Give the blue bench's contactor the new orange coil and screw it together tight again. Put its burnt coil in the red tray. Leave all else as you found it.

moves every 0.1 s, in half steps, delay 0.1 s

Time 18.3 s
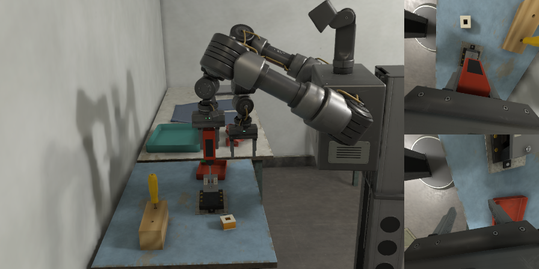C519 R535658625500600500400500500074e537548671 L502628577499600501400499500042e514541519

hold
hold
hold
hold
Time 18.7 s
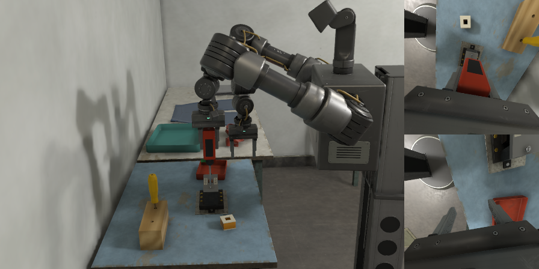C519 R535658625500600500400500500074e537548671 L502628577499600501400499500042e514541519

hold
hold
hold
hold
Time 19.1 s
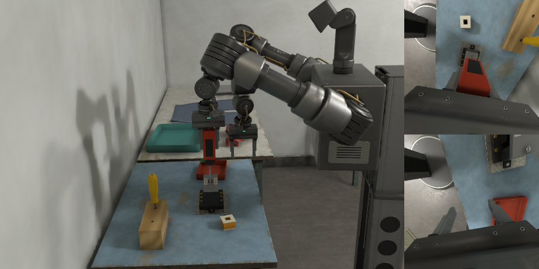C519 R535658625500600500400500500074e537548671 L502628577499600501400499500042e514541519

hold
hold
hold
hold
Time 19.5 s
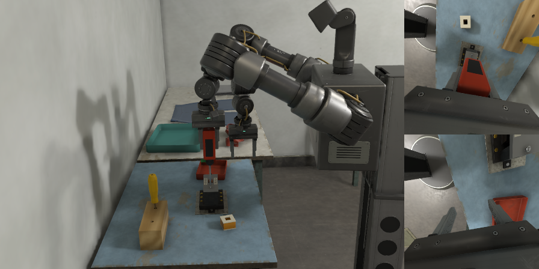C519 R535658625500600500400500500074e537548671 L502628577499600501400499500042e514541519

L500496500
R496500499 L498478498
R483498484 L486468486
R470496466 L471470470
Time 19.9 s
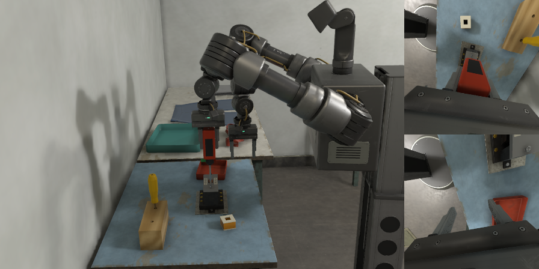C519 R534658625500600500400500500074e537548671 L501627577500600501400500500042e515540518

R448496439 L451484449
R429494422 L432496432e500498460
R417494410 L421502422e499502456
R414494408 L418502420e498504460
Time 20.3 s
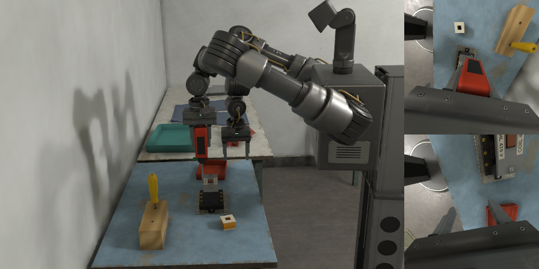C519 R525657615500600500400500500074e533549662 L493624569500600501400500500042e515539512

R417494410 L423502421e497508466
R419494414 L423500423e498508472
R436508429 L423500423e497508480
R451522449 L423500421
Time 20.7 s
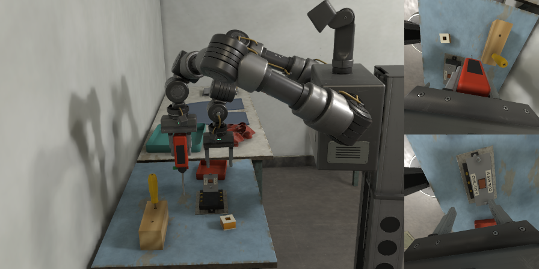C519 R508655597501600500400501500074e530551645 L477625553500600501400500500042e515540504

R474534474 L421502422
R491534491 L423504425
R500524500 L435510437
L450516451
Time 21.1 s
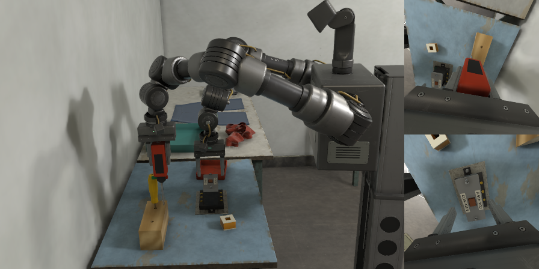C519 R502661590501600500400501500074e527557636 L461625538500600501400500500042e513543502

L471524472
L488528488
L500520498
hold
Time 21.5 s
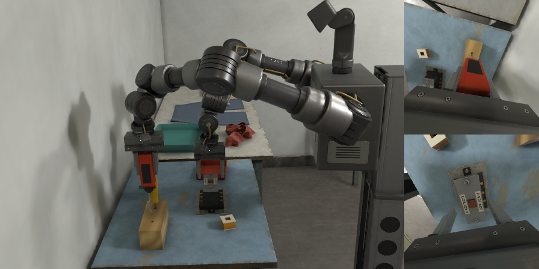C519 R502662590500600500400500500074e527558636 L454630531500600501400500500042e511548503

hold
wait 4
L502496502
hold
hold
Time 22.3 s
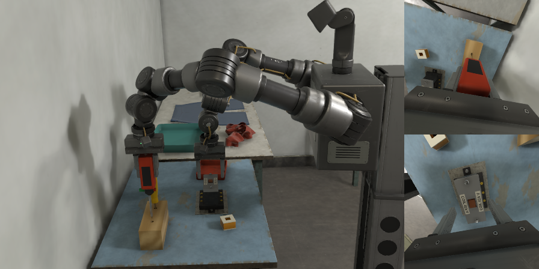C519 R502662590500600500400500500074e527558636 L455631531500600501400500500042e510549502

hold
R500510500 L500506498
R498520498500502500500 L500516498
R498528498 L500524498
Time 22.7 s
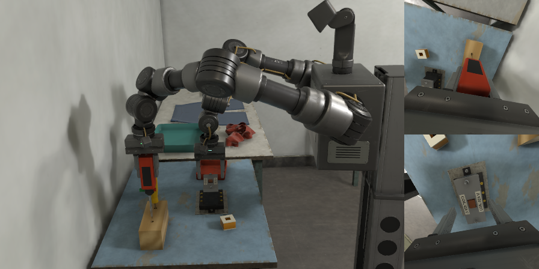C519 R502663590500600500400500500074e527558636 L455632531500600501400500500042e510549502

R498528500 L500526500
R500522502 L502532500
R500512502 L502534502e489530494
R502504500 L502522502
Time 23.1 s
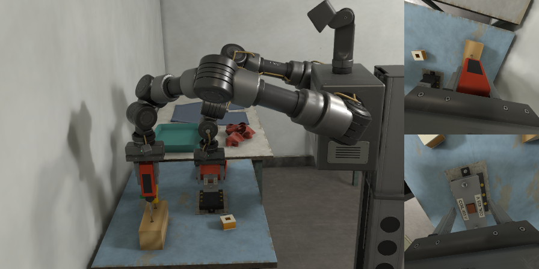C519 R501668590500600500400500501074e526562636 L454638531500600501400500500042e509552501

R502502500
L502498500
R502500500500500500460
R500500500500500500460
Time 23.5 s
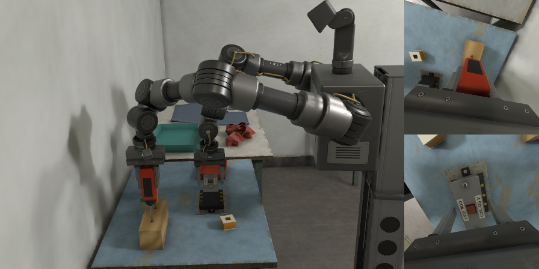C519 R501669590500600500400500501074e526563636 L455640531500600501400500500042e508555500

R500500500500500500460
R500500502500500500460
R502498502500500500490
R502498502500500500490
R500500500500500500490
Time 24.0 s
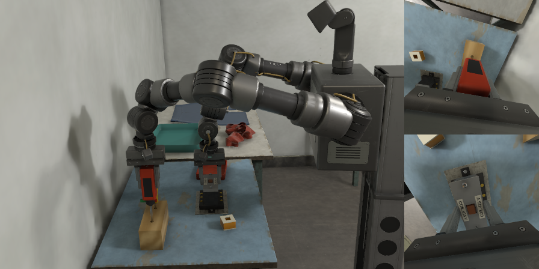C519 R501669590500600500400500500053e526563636 L455640531500600501400500500042e508555500

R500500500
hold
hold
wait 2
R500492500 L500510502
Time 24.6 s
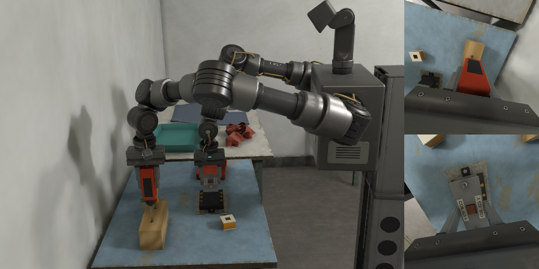C519 R501669590500600500400500500053e526563636 L455640531500600501400500500042e508555500

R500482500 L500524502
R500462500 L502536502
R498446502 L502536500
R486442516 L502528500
